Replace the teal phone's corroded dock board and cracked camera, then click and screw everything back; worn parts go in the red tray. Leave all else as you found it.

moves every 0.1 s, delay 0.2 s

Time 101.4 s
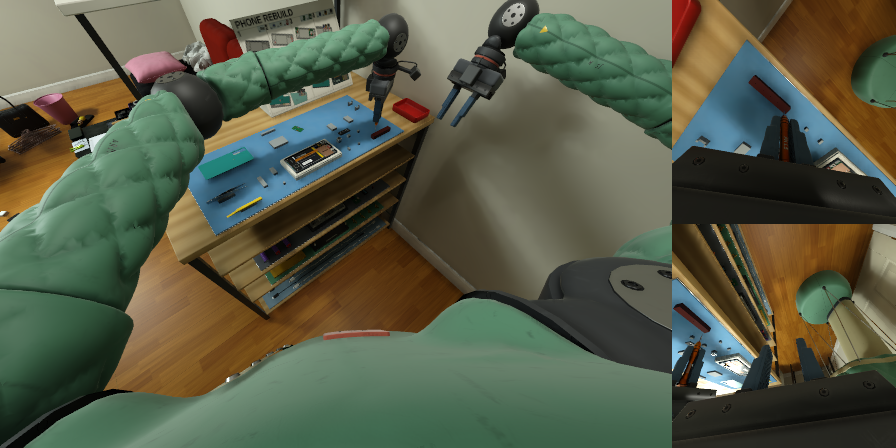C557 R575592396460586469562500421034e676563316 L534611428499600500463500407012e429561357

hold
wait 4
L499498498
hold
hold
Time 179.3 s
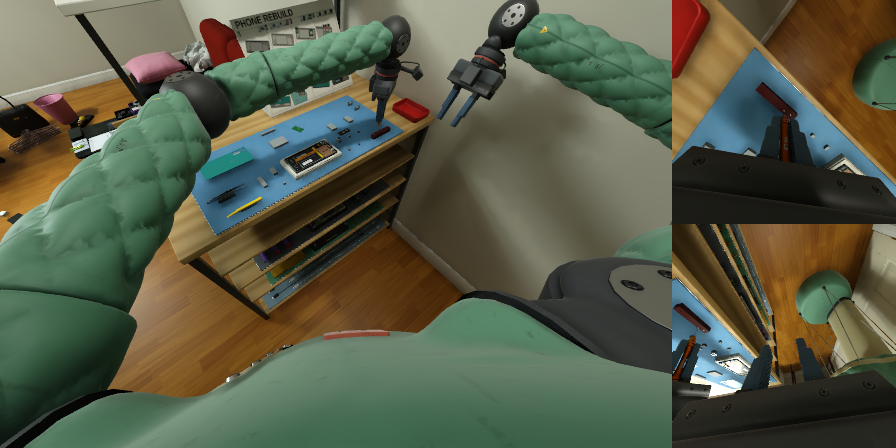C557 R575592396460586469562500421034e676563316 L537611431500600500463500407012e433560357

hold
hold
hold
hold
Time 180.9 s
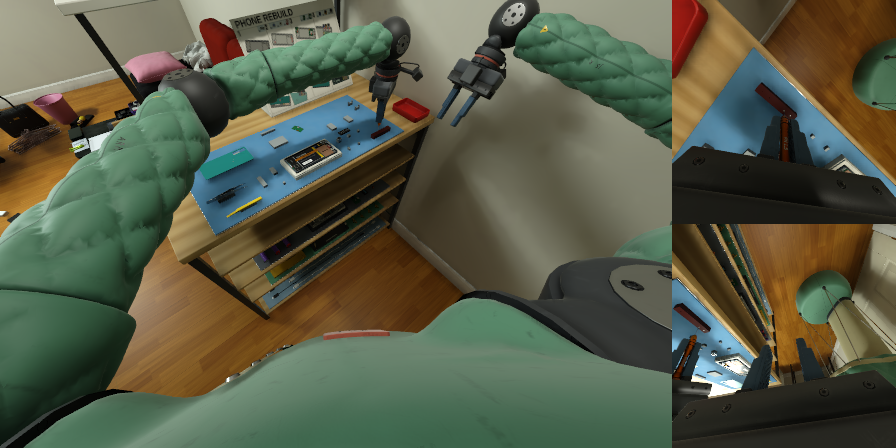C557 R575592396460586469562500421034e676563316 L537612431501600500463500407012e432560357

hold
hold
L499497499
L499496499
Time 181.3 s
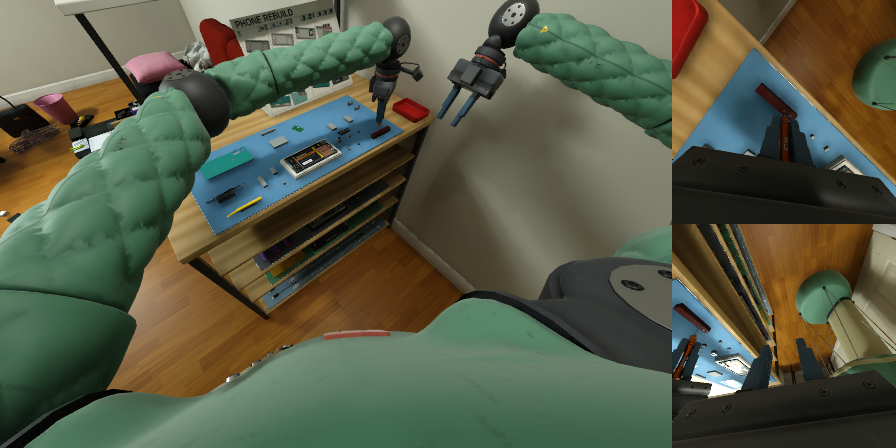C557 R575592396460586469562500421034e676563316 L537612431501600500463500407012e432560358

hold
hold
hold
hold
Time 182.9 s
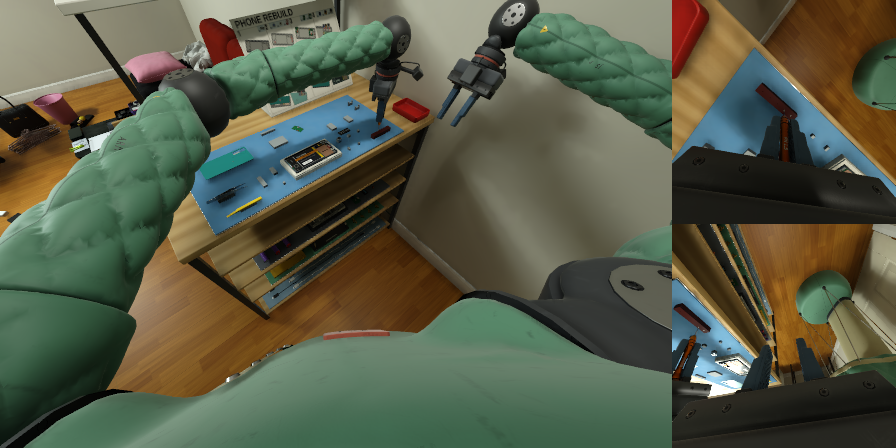C557 R575592396460586469562500421034e676563316 L537611431501600500463500407012e433560357

hold
L499499498
L499500498
L499500499
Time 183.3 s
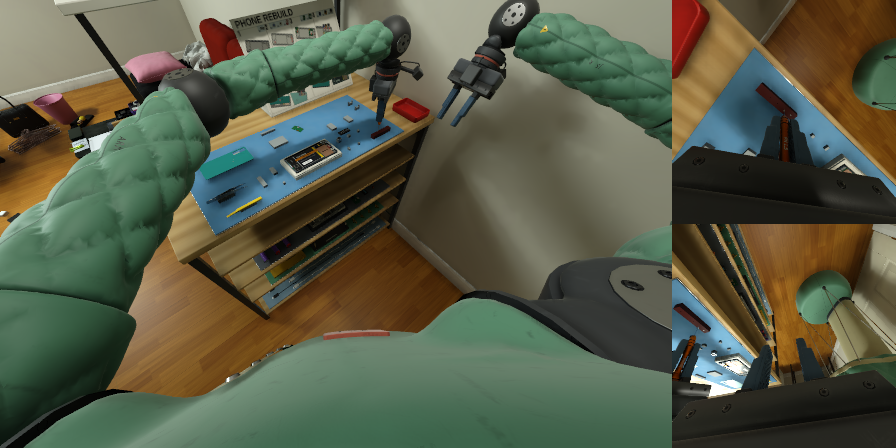C557 R575592396460586469562500421034e676563316 L537611431501600500463500407012e432559357

hold
hold
hold
L500497498
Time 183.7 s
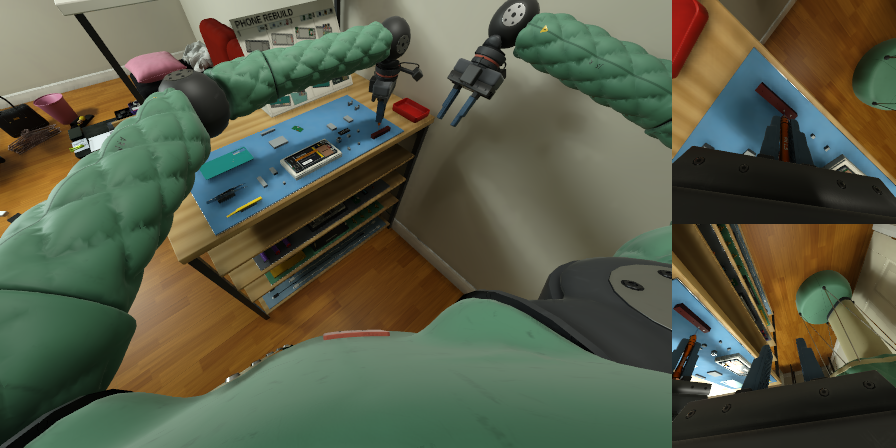C557 R575592396460586469562500421034e676563316 L537612431501600500463500407012e432560357

L500496498
hold
L499497499
hold
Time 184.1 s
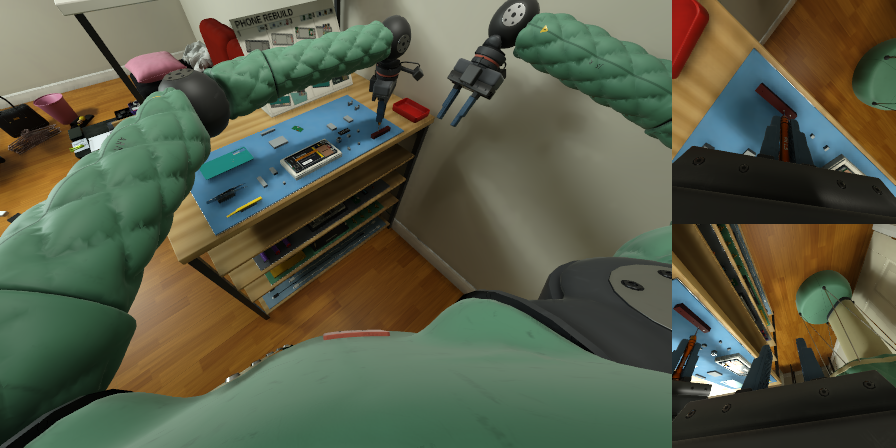C557 R575592396460586469562500421034e676563316 L537611431501600500463500407012e432560357

hold
hold
hold
L500499499500500501500
hold
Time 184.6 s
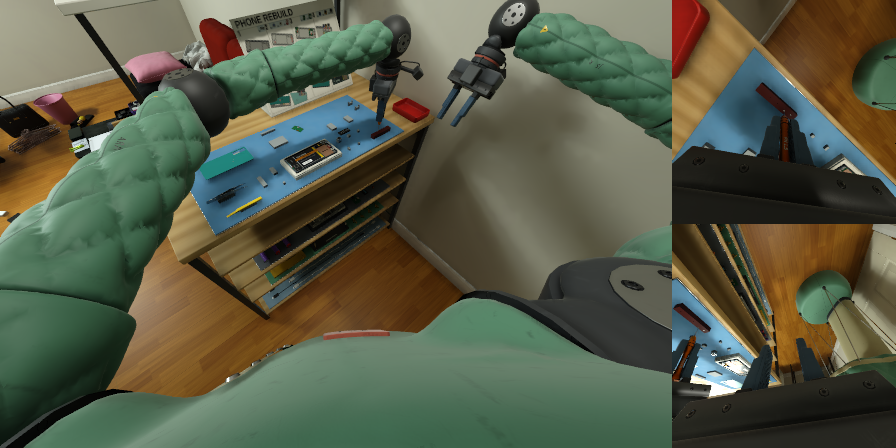C557 R575592396460586469562500421034e676563316 L537611431501600500463500407012e432559357

hold
hold
L499499498
L499500498
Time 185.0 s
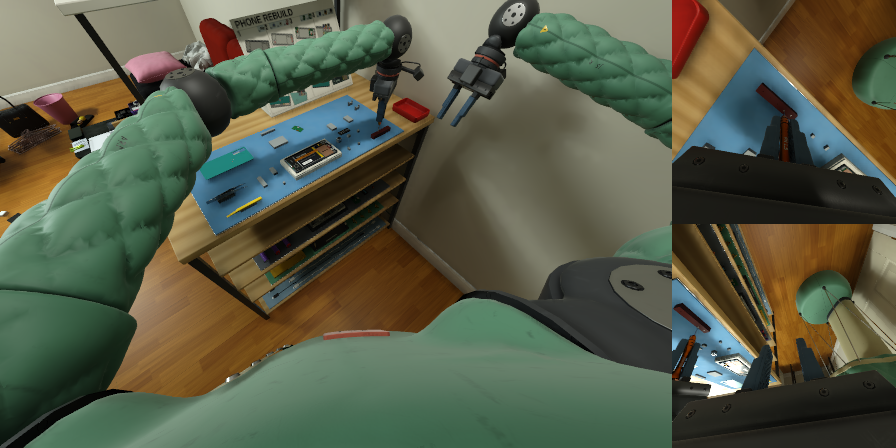C557 R575592396460586469562500421034e676563316 L537611431500600500463500407012e433559358

hold
L500499499
L500499499
hold
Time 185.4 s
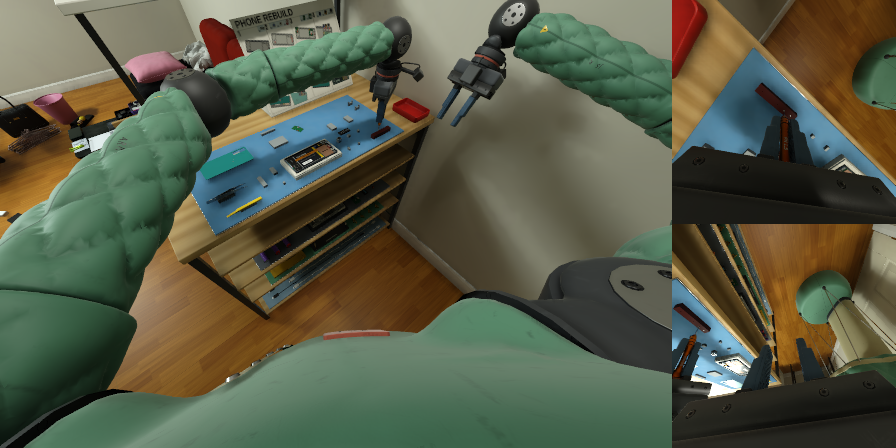C557 R575592396460586469562500421034e676563316 L537612431500600500463500407012e433560357

hold
hold
L499499499
L499500499
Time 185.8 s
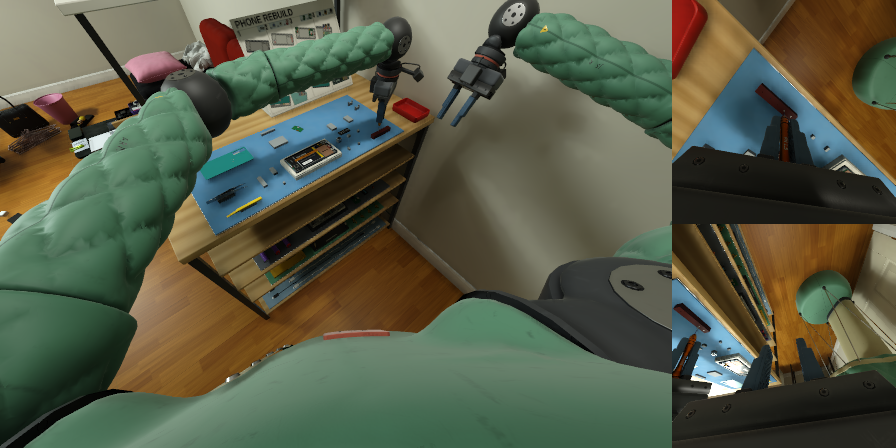C557 R575592396460586469562500421034e676563316 L537612431500600500463500407012e433560357

hold
L499499498
hold
hold
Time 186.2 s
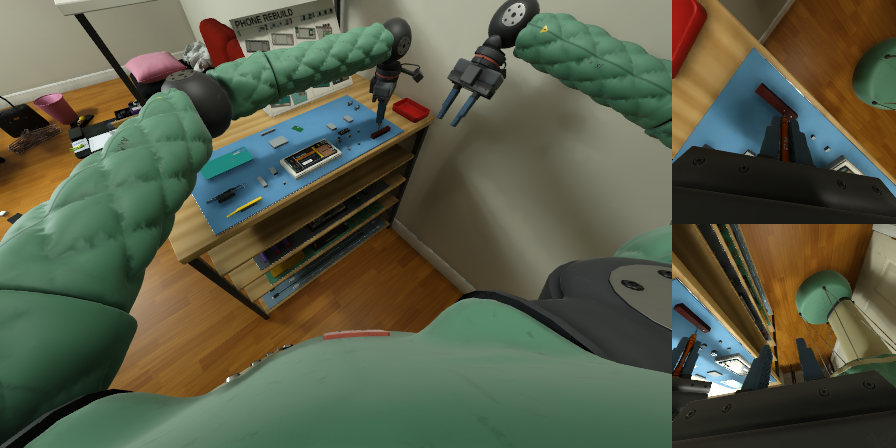C557 R575592396460586469562500421034e676563316 L537613431500600500463500407012e433560358

hold
L500499500
L501499501
L501499502
L500499502
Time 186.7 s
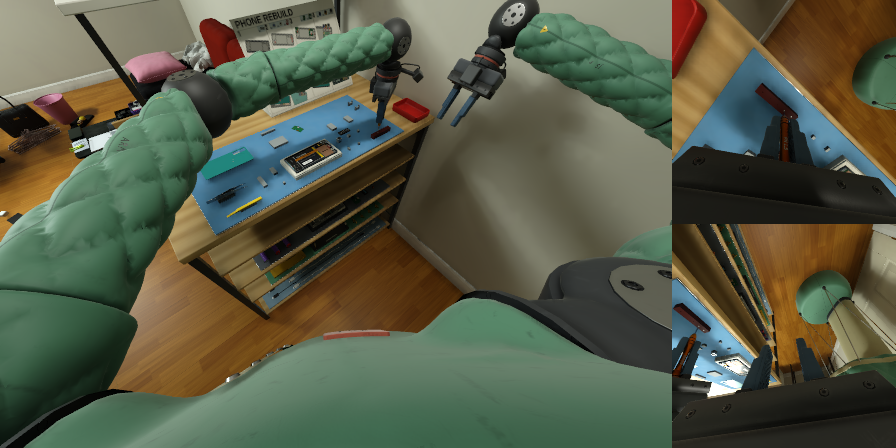C557 R575592396460586469562500421034e676563316 L537613431500600500463500407012e433560358

hold
L499498500
hold
hold
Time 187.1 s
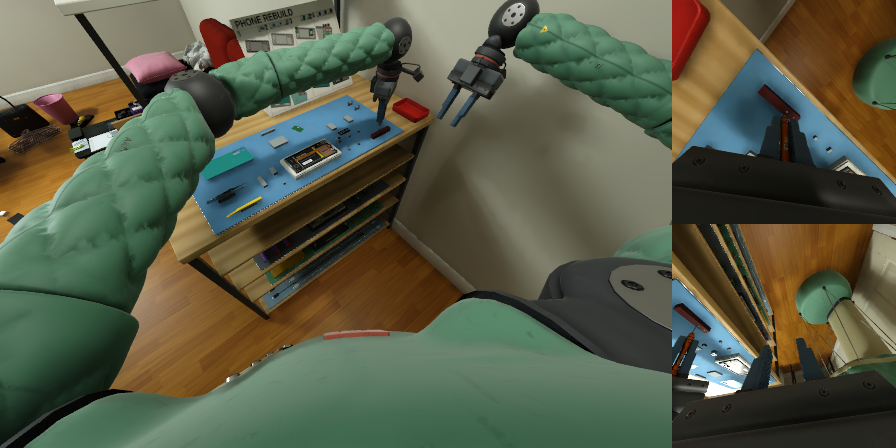C557 R575592396460586469562500421034e676563316 L538613432500600500463500407012e435560358

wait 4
L500493499
L499487499
L497483497500502500500
L493483493500505500500
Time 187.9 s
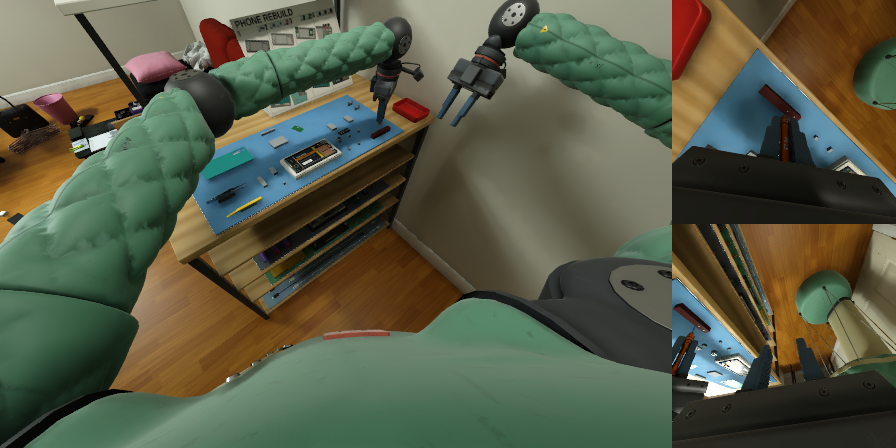C557 R575592396460586469562500421034e676563316 L538612432500600500463500407012e435560357

L484488487500512500500e489497500
L475494481500519500500e475499498
L466498474500526500500e464504496
L460499470500532500500e458507494
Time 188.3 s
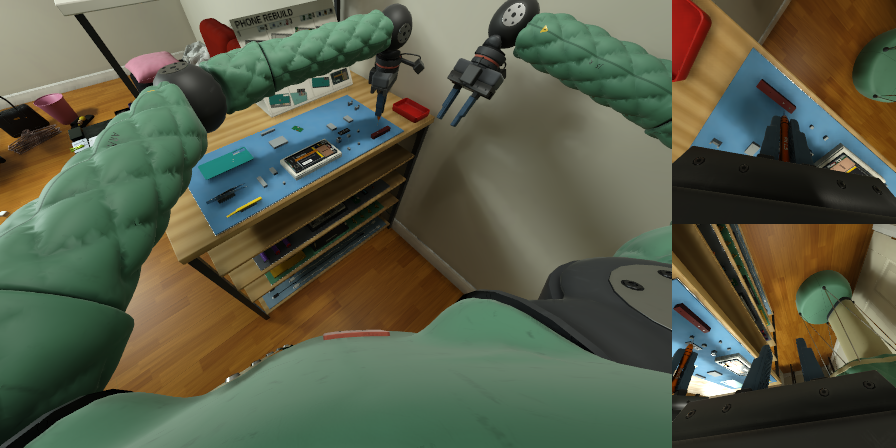C557 R575592396460586469562500421034e676563316 L535606430499600500455500411012e430557357

L458498468499534500500e455506491
L457499466499535500500e454505489
L457498467499534500500e455504487
L457499467499534500500e457503486
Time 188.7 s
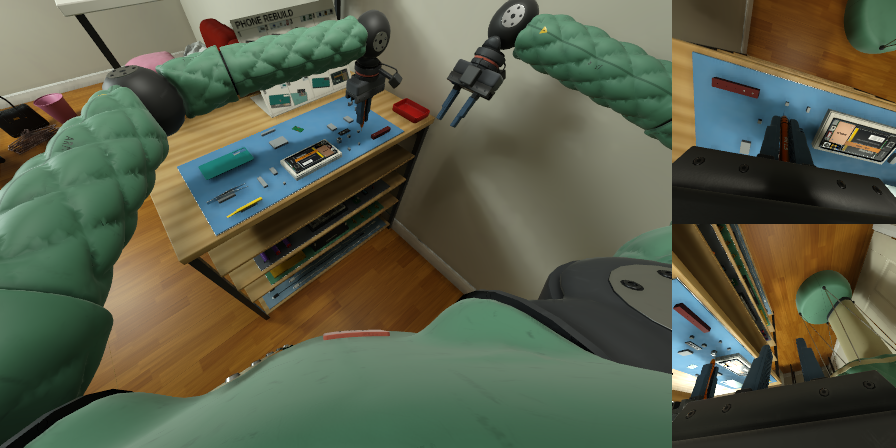C557 R575592396460586469562500421034e677563316 L519606418500600501421500439012e409557354

L457499467499535500500
L457499467499535500500
L457498467499535500500
L456498466499535500500e459503478
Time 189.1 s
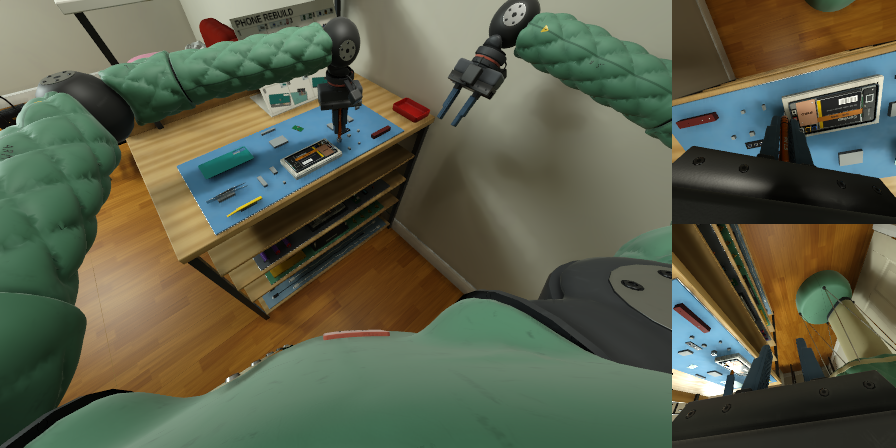C557 R576592396460586469562500421034e677563316 L501606404500600501401500486012e387557347

L458498468499533500500e460500477
L463499471500530500500
L469500476500525500500
L477499482499519500500
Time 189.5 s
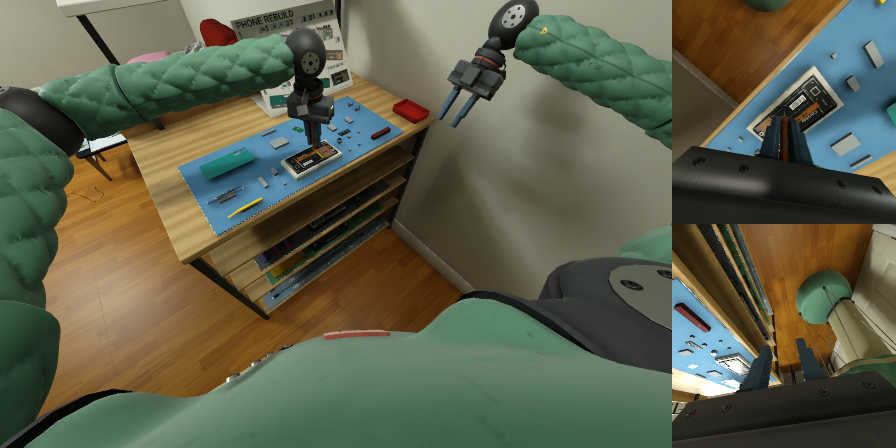C557 R576592396460586469562500421034e677563316 L483606391501600501407500536012e368558337

L485503488499513501500
L492506494500506501500
L496506497500502500500
L498505498
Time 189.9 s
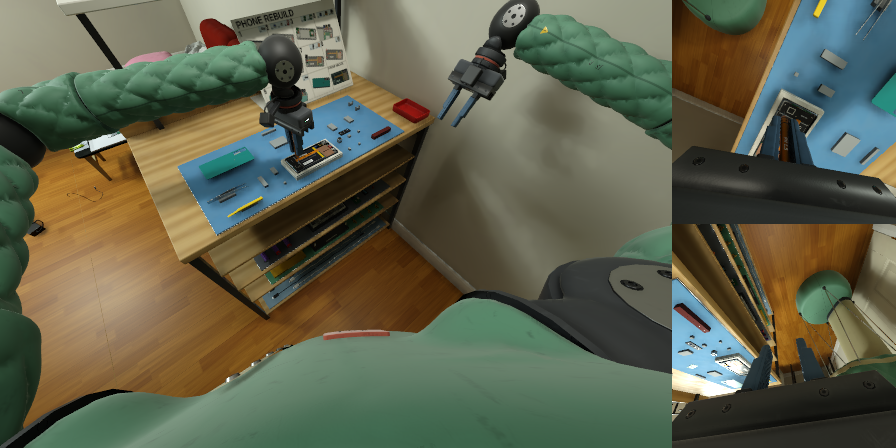C557 R576592396460586469562500421034e677563316 L473607383500600500422500562012e358558330

hold
hold
hold
hold
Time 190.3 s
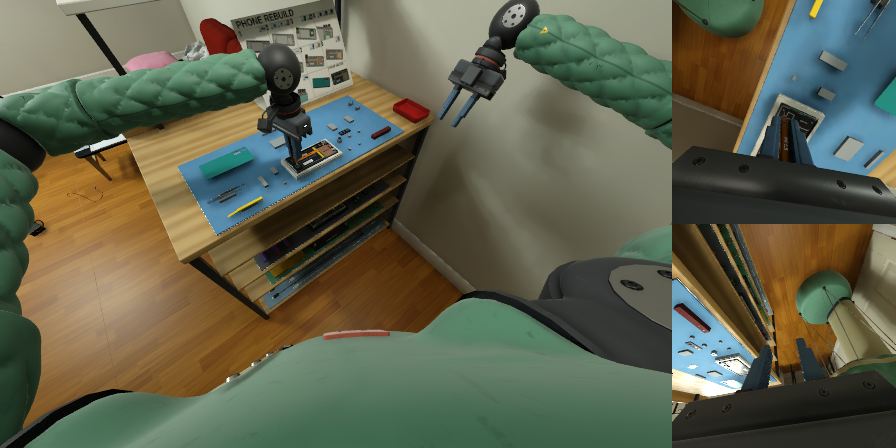C557 R576592396460586469562500421034e677563316 L472610382500600500423500564012e357560329

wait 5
L500500499500501500500
L500501499500504500500
L500501499500514500500
L499500499500524500500
L499499498500524500500
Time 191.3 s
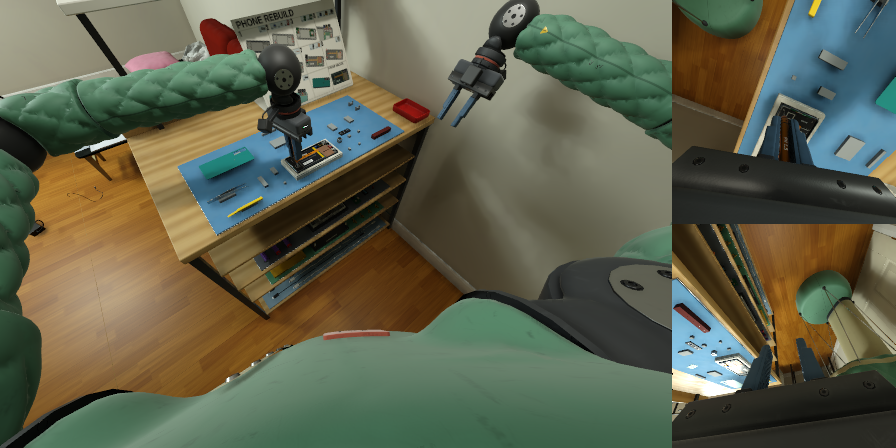C557 R576592396460586469562500421034e677563316 L472610383500600500424500566012e357560329

L499498498500518500500e502498502
L500498499501510500500
hold
hold
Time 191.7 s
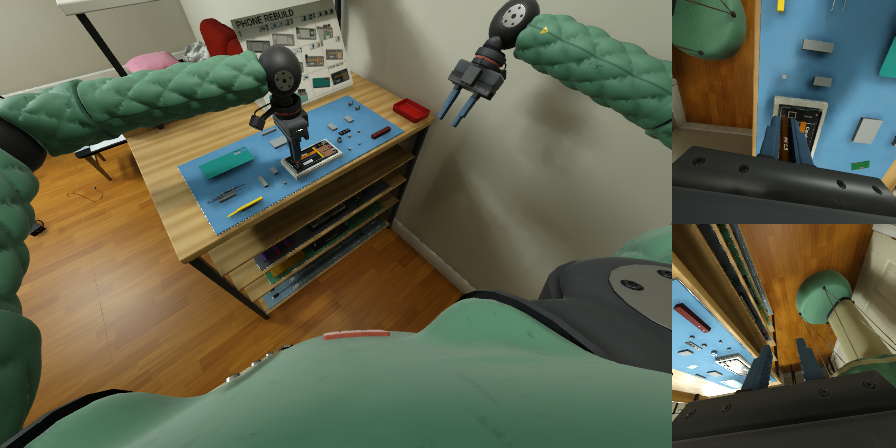C557 R576592396460586469562500421034e677563316 L472610382500600500449500586012e357559329

hold
L499501498500499499500
L499502498500495500500
L499501499500476500500
L500500499500456500500
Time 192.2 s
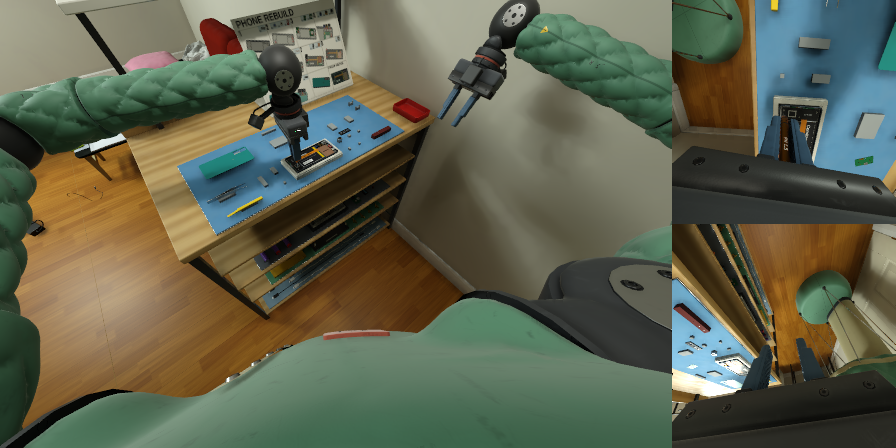C557 R576592396460586469562500421034e677563316 L472610382500600500451500587012e357559329

L500500499500447499500e504507502
L500500499500444499500
L499500499500445500500
L499500499500444500500e503506502
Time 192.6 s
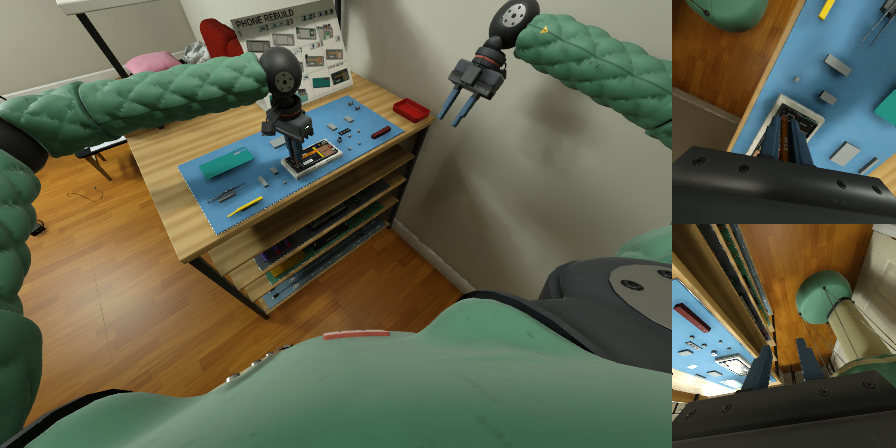C557 R576592396460586469562500421034e677563316 L472611383500600500412500548012e357561329

L499500499500444500500
L499500499500444500500
L499500499500446500500e503505502
L499500498500444500500
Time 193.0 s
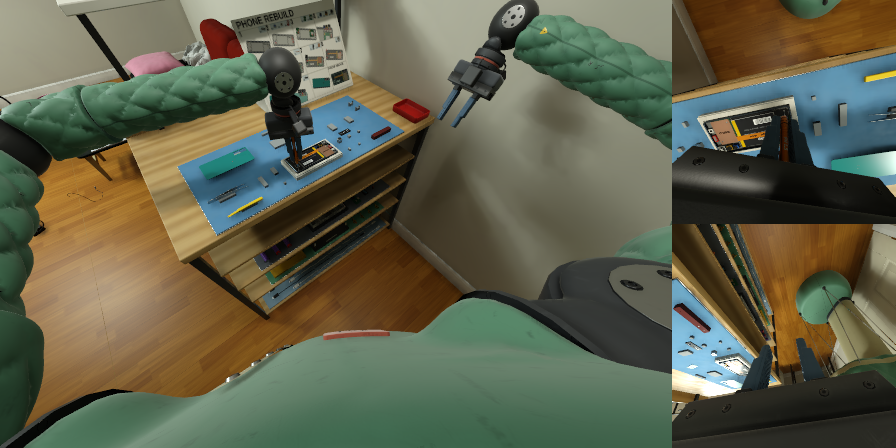C557 R576592396460586469562500421034e677563316 L472611383500600500406500467012e357562329

L499500498500444500500
L499500498500444500500
L499500499500445500500e503505502
L499500499500444500500
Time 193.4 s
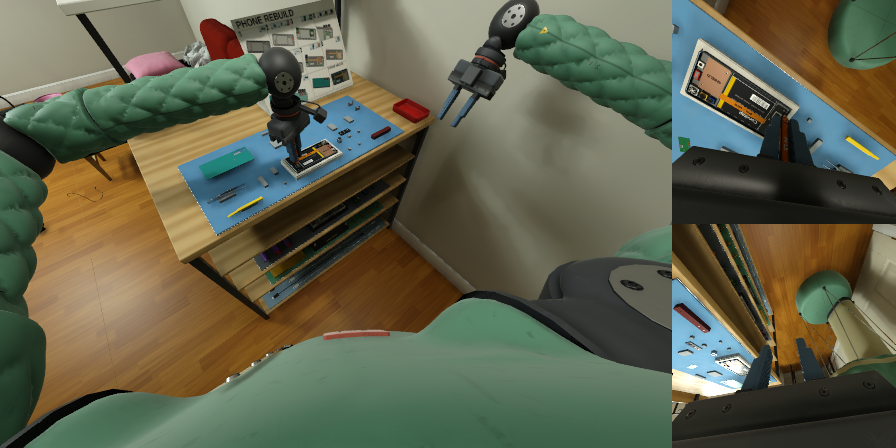C557 R576592396460586469562500421034e677563316 L472611383500600501460501408012e357564329

L499500499500444500500
L499500498500445500500
L500500498500446500500
L500500499500445500500e504508502
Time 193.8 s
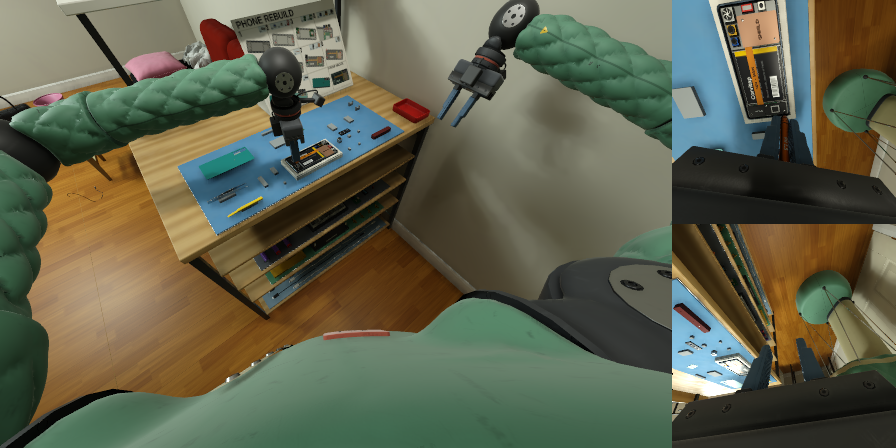C557 R576592396460586469562500421034e677563316 L472611383499600501541501409012e358566329

L500500499500444500500
L500500499500445500500e504508502
L500500498501445500500
L500500499501445499500
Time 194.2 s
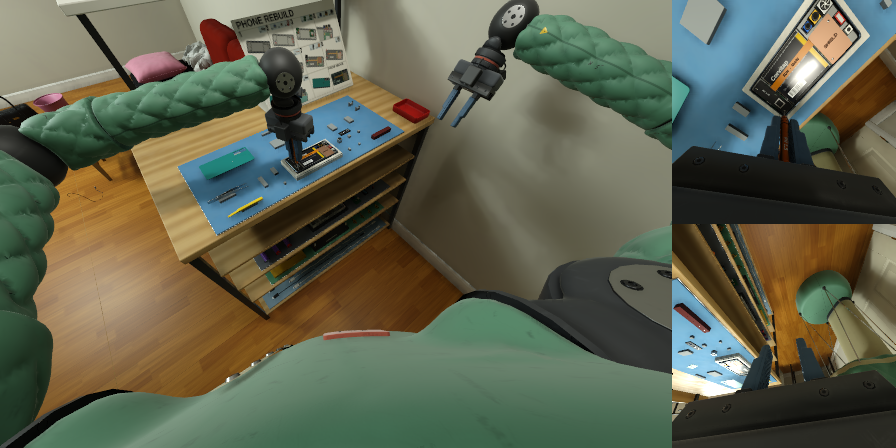C557 R576592396460586469562500421034e677563316 L472611382499600500595501468012e358569329

L500500499500445499500e503508501
L500500499500444499500
L500500499500445500500
L500500499500444500500
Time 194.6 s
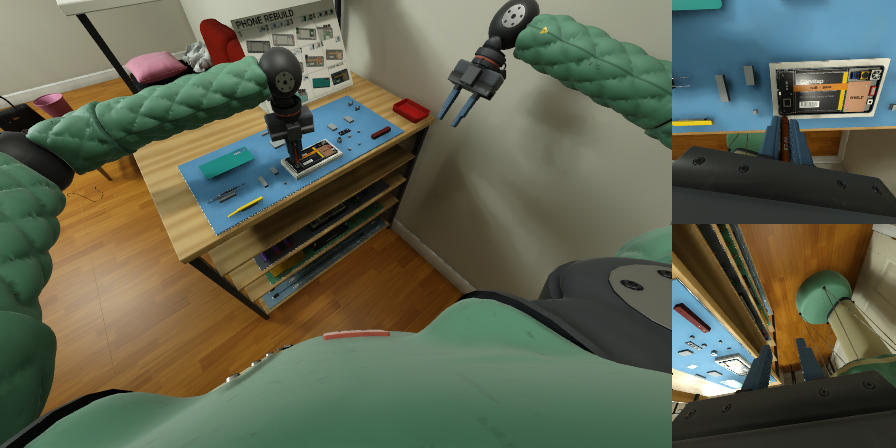C557 R576592396460586469562500421034e677563316 L472611382500600500587500549012e359572329

L500500499501446500500
L499500499501448500500e504508501
L499500499500462500500
L499500499500478500500
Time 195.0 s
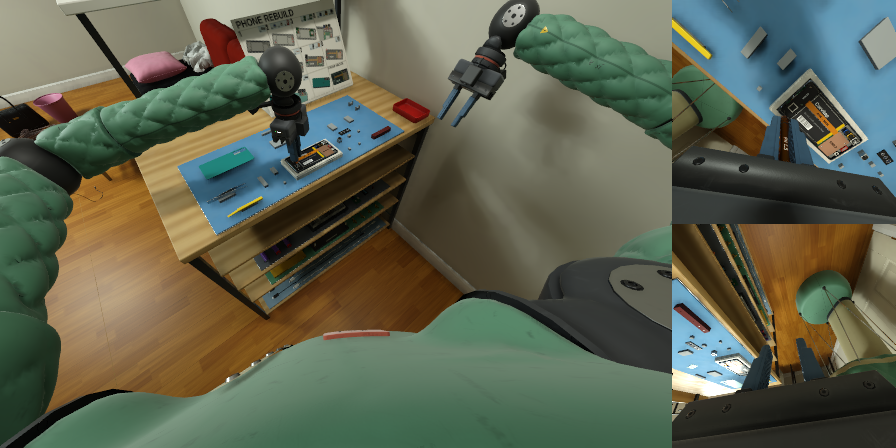C557 R576592396460586469562500421034e677563316 L472611382500600500523500597012e360576329

L500500499500490500500
hold
hold
L500498499501504500500
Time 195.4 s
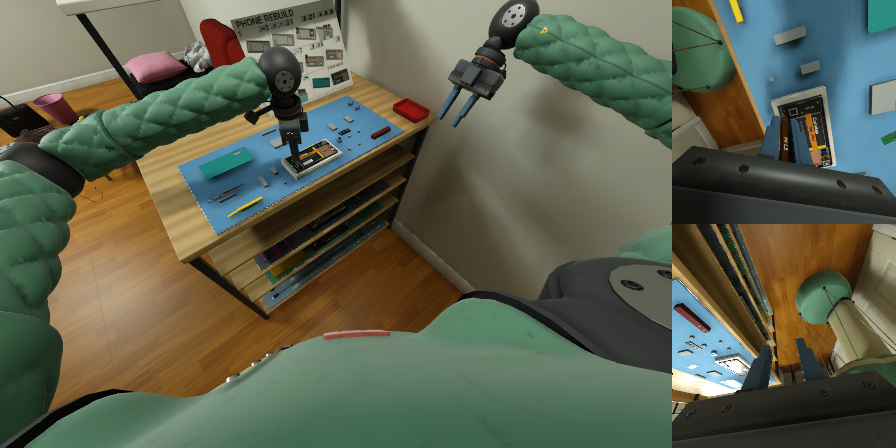C557 R576592396460586469562500421034e677563316 L472611383500600499483501599012e360577329

L499497499501511500500
L499497498500529500500
L500497498500546500500
L500498498500553500500e502493503
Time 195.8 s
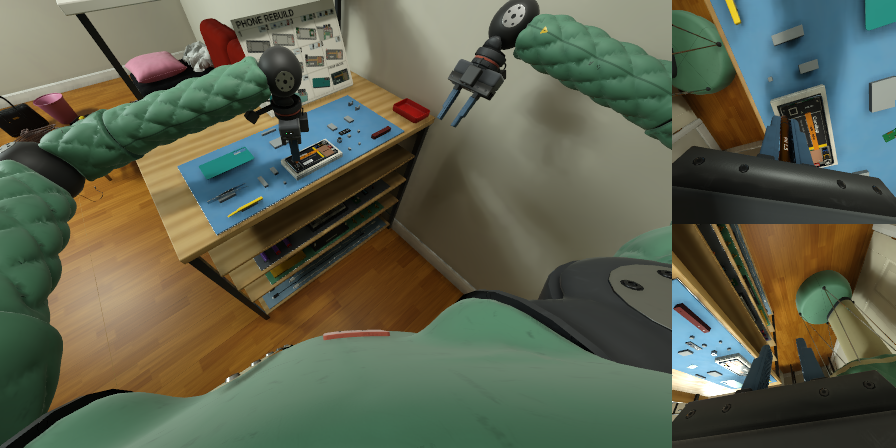C557 R576592396460586469562500421034e677563316 L472611383500600500489500599012e360577329

L499498498500555500500
L499498499500555500500
L499498499500554499500e501494502
L499499499500556499500
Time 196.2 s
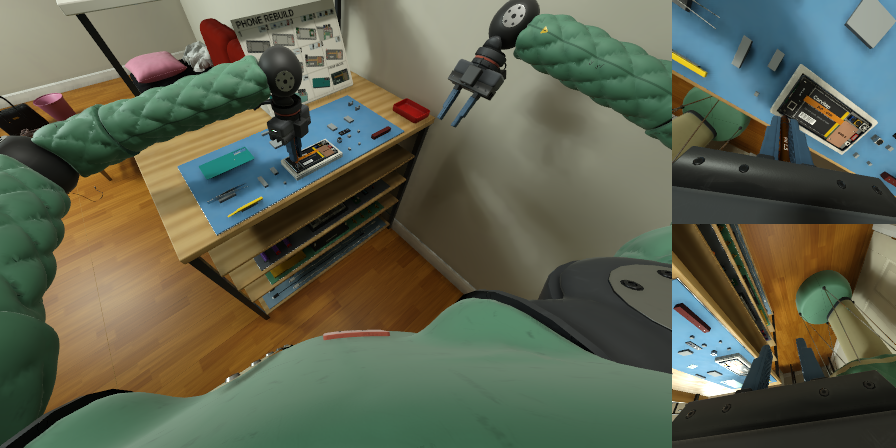C557 R576592396460586469562500421034e677563316 L472610382500600500560500580012e359573329

L499499499500555500500
L499498499500554500500
L499498499500555500500e503494503
L499499499500554500500
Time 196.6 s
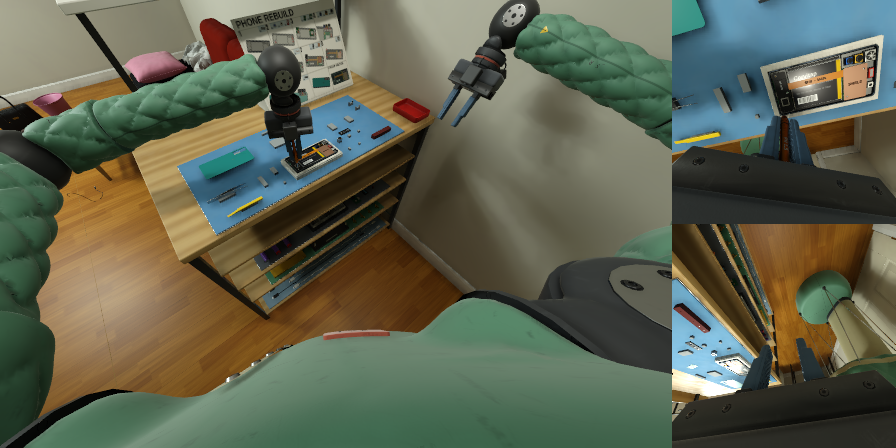C557 R576592396460586469562500421034e677563316 L472610382500600500599500510012e358571329

L499498499500555500500
L499499498500556500500e503495503
L499499499500555500500
L499498499500554500500
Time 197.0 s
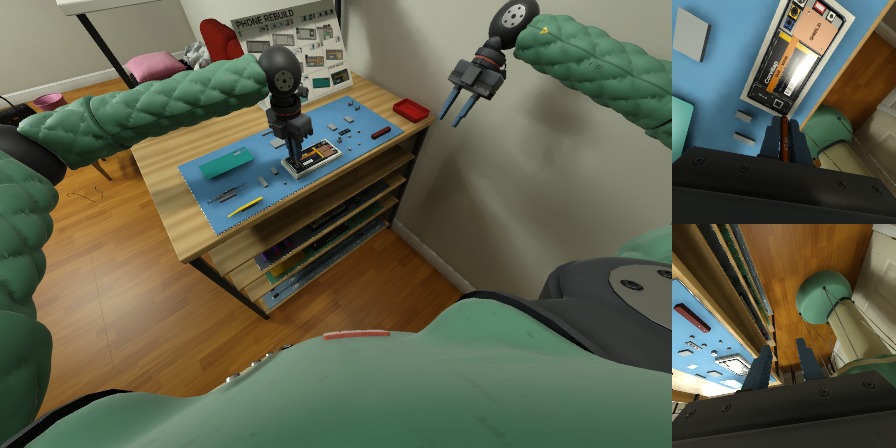C557 R576592396460586469562500421034e677563316 L472610382500600499575500433012e358568329

L500498499500556500500
L500498499500556499500e502496502
L499499499500555499500
L499499499501555500500
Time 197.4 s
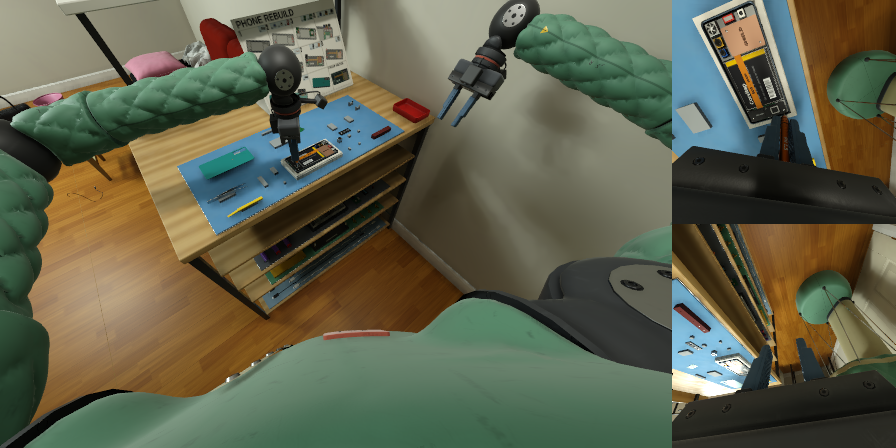C557 R576592396460586469562500421034e677563316 L472610382499600500502500400012e358566329

L500499499501555500500
L500498499500556500500e503496503
L499498499500556500500
L499498499500554500500
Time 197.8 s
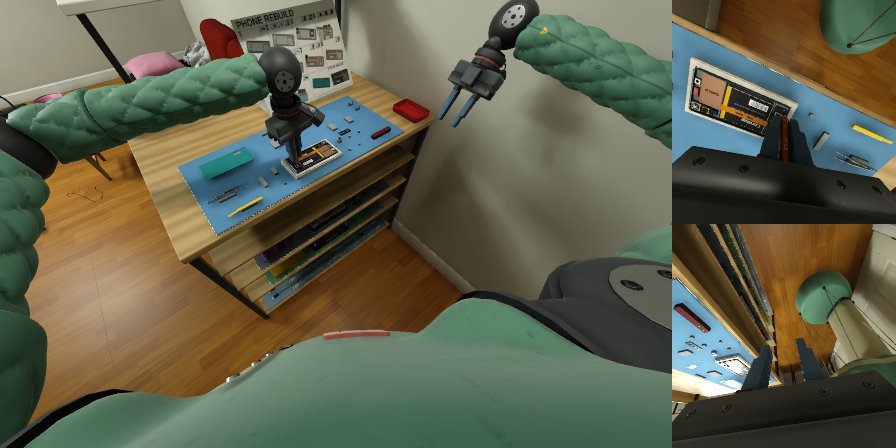C557 R576592396460586469562500421034e677563316 L472611382500600500428500431012e358564329

L500499499500554500500e502499502
L500499499500554499500
L500498499500555499500
L499498498500555500500e502497502
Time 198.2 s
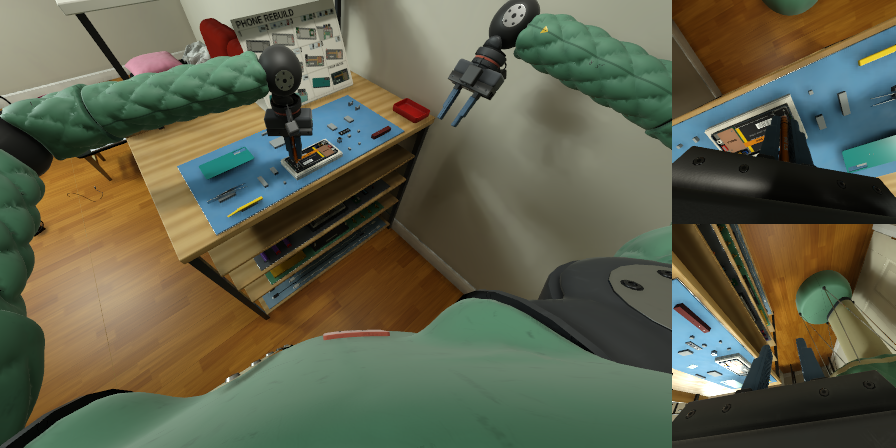C557 R576592396460586469562500421034e677563316 L472610382499600500400499507012e358562329

L499498498500553500500
L500498499500536500500
L500499499500518500500
L499499499500507500500
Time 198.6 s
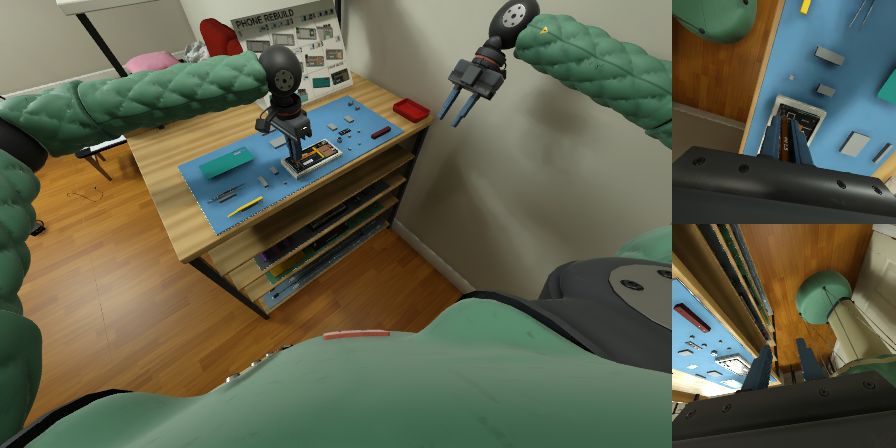C557 R576592396460586469562500421034e677563316 L472610382500600500436500577012e357560329

hold
hold
hold
L500500499500499500500
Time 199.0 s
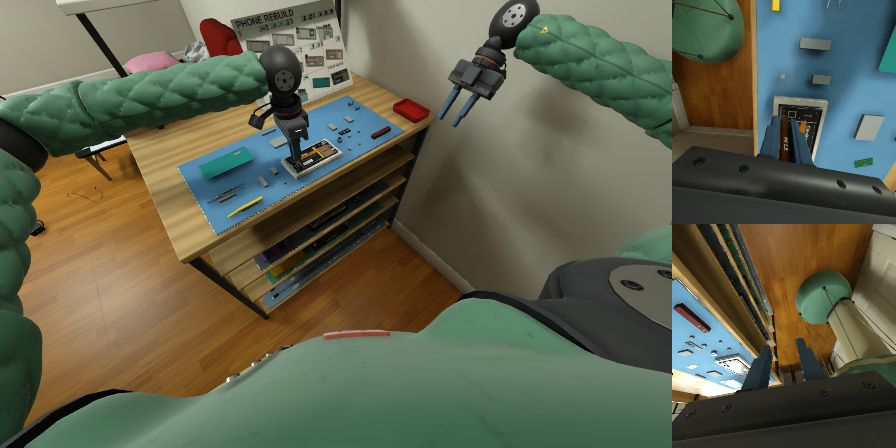C557 R576592396460586469562500421034e677563316 L472610382500600500450500587012e357560329

L500502499500494500500
L500501499500476500500
L499500499501456500500e503503502
L499500499501447500500
L499500499500444500500
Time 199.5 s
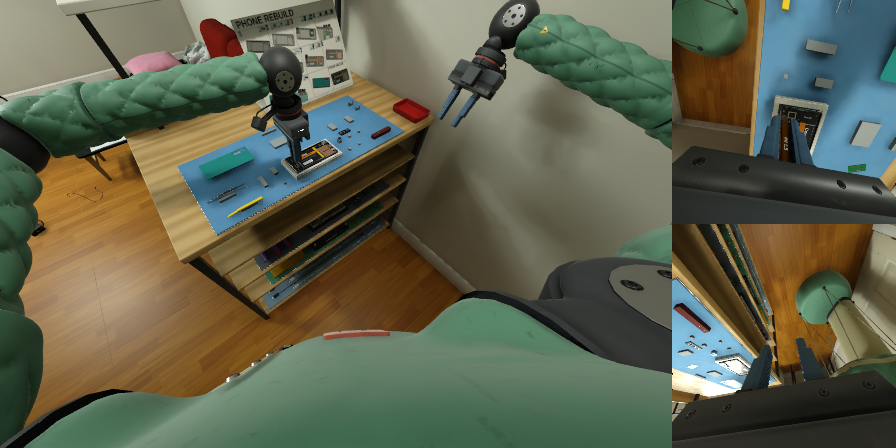C557 R576592396460586469562500421034e677563316 L472611383500600500436500577012e358561330

L499500499500444500500
L499500499500444500500e503504502
L499500498501445500500
L499500498501445500500
